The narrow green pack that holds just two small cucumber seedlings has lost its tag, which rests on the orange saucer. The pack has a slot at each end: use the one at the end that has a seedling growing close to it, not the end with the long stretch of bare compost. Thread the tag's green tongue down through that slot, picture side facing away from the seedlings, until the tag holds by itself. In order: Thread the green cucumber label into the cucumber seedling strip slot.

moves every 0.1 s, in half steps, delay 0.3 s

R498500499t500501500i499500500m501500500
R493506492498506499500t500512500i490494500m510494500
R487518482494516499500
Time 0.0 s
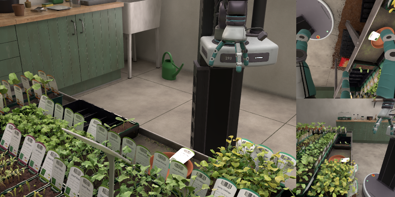C524 R566591517498599489418492443119t500431623i559534623m441534623e574491561

R478530470489524499500t500510499i491495499m509495499
R472536460485532499500t500507499i491495499m509495499
R469540456483536498500t500506500i490494500m510494500
R468542458483536498500t500505500i489494500m511494500
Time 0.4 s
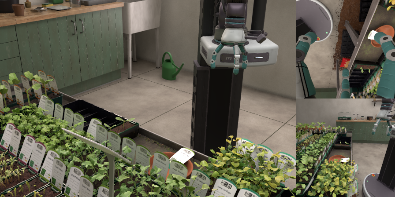C524 R565593514497599486414490449102t500442623i550529624m450529624e573492559

R467544460481536497500t500505500i489494500m511494500
R466544461481536497500t500507500i490494500m510494500
R464544465482536495500t500508500i490494500m510494500
R464542469482536495500t500509500i490494500m510494500
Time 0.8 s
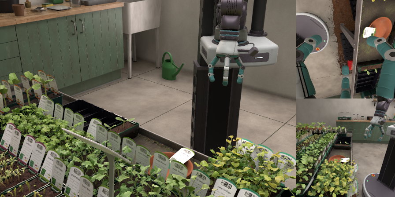C524 R559602505494597476404487473080t500450623i539522623m461522623e570496550

R464542474480536494500t500509500i490494500m510494500
R465542477480536494500t500512500i495497500m505497500
R466542479480534494500t500512500i495497500m505497500
R465542481480534494500t500512500
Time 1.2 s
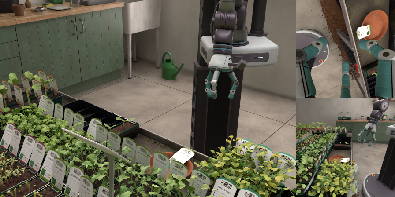C524 R552611498489594467401489501055t500459623i527516623m473516623e565503540

R465542486479534493500t500504499i491495498m509495498
R465542488479534493500t500514495i479488490m521488490
R466540491480534491500t500506499i494496498m506496498
R466540495480534491500t500500501i507504502m493504502
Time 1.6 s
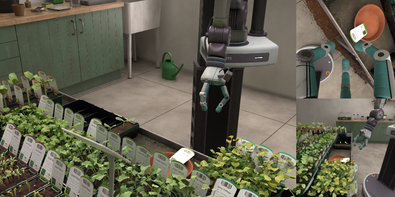C524 R545620493484589457404495527036t500474623i521512623m479512623e559511532

R469540499478534490500t500495503i512507505m488507505
R470538502478532490500
R469536504478532490500
R469536506476532489500
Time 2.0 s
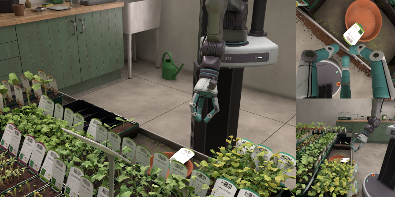C524 R538628492478583449413507549024t500479622i515509621m485509621e553521526

R472536510476532489500
R475534514476530489500
R478528515480526491500
R483520511483518493500
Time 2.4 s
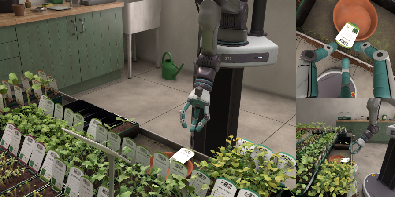C524 R532636492471576442428522566033t500476623i520512623m480512623e547533522

R489512508490512497500
hold
hold
R499500502500500500500
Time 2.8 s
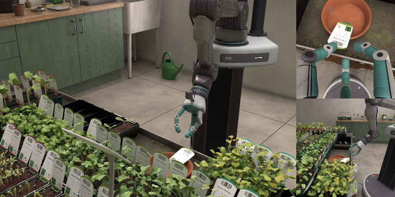C524 R528641494465570438441535573033t500476623i520512623m480512623e543543520

hold
R493502496504500497500
R484506487510502494500
R476510481514504491500
R474512481516504491500
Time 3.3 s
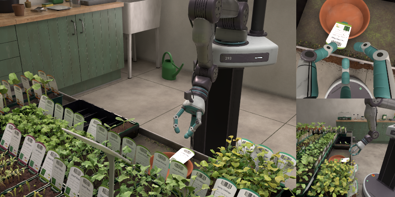C524 R528642495464570438442536573033t500476623i520512623m480512623e542545520

R474512481516504491500
R472512480516504491500
R475516482515502492500
R481522485513502493500
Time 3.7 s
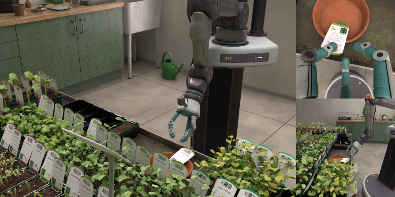C524 R523644491468578446446532578033t500476623i520512623m480512623e541542522

R490526488507500495500
R500528491504500497500
R511522492501496498500
R520512488500494500500
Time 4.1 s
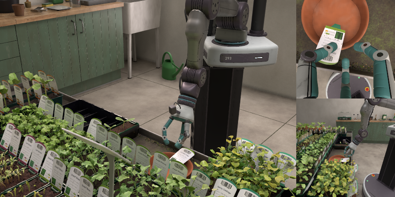C524 R519649487471584454449527581033t500476623i520512623m480512623e540542522

R525502484500492500500
R526498482500492500500
R527498480500492500500
R525498479500492500500
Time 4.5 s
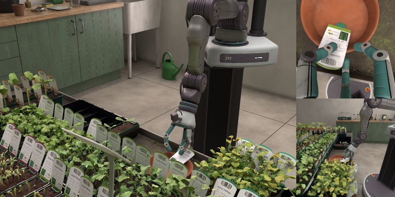C524 R521653485473585454446526580033t500476623i520512623m480512623e541547521

R519496485494494503500
R510494494485498508500
R505494503479500509500
R502494505478500511500
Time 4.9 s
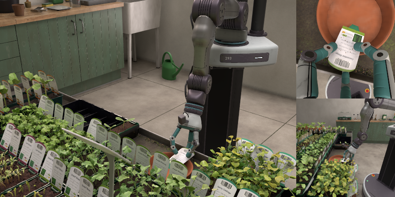C524 R526652481476585453442526577033t500476623i520512623m480512623e545547519

R502492505481500510500
R501488503485500508500
R499486502487500507500
R496486503488502505500
